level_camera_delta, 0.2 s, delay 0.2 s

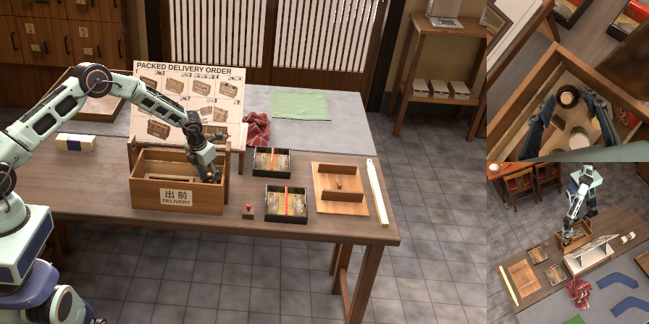R -74 1065 1397, 20 95 23, 75 0 -66, 62. Base. Camera 1931, 3 58 82, 100 -5 0

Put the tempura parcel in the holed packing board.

R488438491501498500499
